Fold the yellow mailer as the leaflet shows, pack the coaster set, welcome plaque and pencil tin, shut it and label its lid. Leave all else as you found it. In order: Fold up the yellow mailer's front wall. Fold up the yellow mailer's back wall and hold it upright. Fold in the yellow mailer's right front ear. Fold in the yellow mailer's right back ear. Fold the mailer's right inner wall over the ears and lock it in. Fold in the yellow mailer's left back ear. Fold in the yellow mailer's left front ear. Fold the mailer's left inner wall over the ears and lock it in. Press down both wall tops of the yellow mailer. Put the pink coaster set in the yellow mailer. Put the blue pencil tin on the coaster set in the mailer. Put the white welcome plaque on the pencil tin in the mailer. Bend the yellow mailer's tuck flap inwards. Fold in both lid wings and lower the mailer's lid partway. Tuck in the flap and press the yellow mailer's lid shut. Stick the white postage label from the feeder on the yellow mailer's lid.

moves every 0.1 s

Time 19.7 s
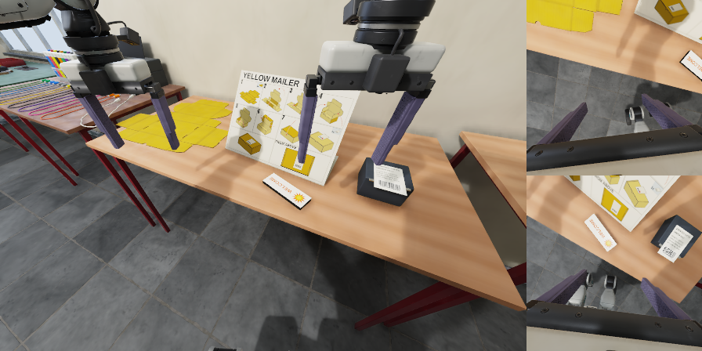C542 R536548317500600500600500497128e598492277 L430557342500600500600500497128e393502278

hold
B500500503
B501500509
B501500518
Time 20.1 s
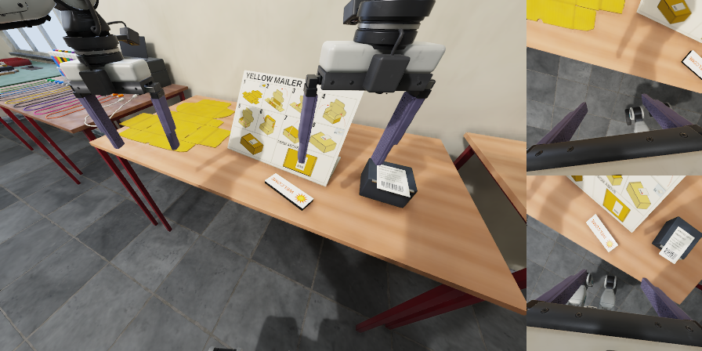C542 R536548317500600500600500497128e599492276 L430557342500600500600500497128e393502279

B502500527
R499500500 L499500499 B503500536
B503500544
L499500500 B504500552
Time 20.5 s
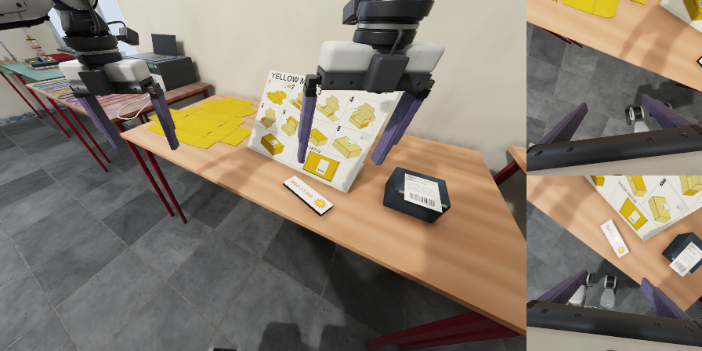C542 R536548317500600500600500497128e599492275 L430557341500600500600500497128e394502280

B504500558
R499500500 B505500564
B505501569
L499500500 B505501573
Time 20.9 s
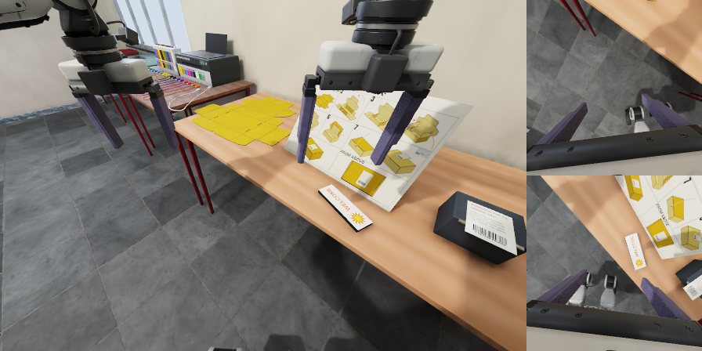C542 R536548317500600500600500497128e600492274 L430557341500600500600500497128e394502280

B505500576
B506500578
B506500579
B506501579
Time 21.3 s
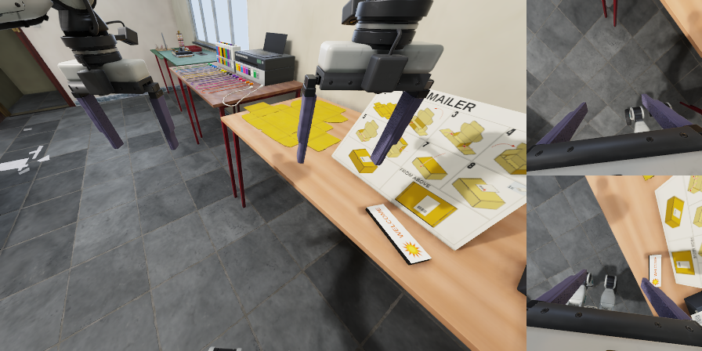C542 R536548317500600500600500497128e598492277 L430557341500600500600500497128e392502277

B506501578
B506500575
B505500572
B505500568
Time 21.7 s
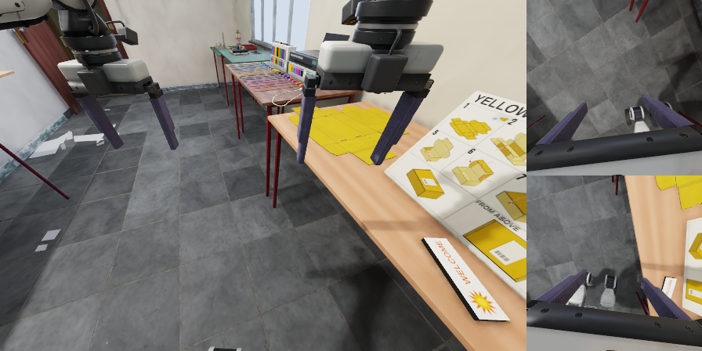C542 R536548317500600500600500497128e600492274 L430557341500600500600500497128e394502280

B504501563
B504501557
B504500550
L501500500 B503500542
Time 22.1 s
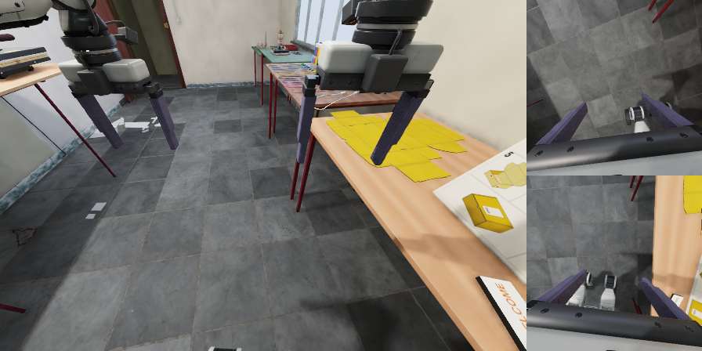C542 R536548317500600500600500497128e599492275 L430557342500600500600500497128e394502279

R501500500 B502500534
B502500526
R501500500 B502500517
L502500501 B501500508
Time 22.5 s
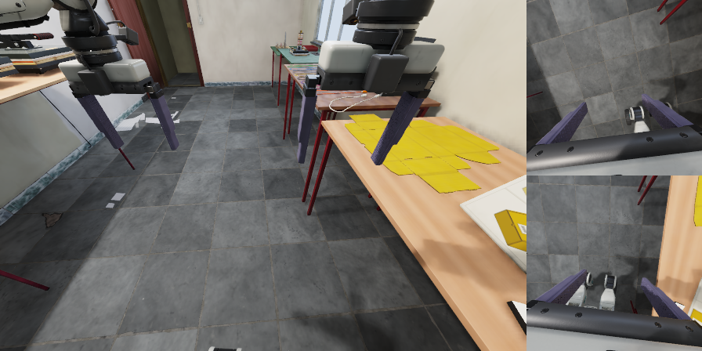C542 R536548317500600500600500497128e598492277 L430557342500600500600500497128e393502278

R501500500 B502500502
B506500499
B513500499
B520500499
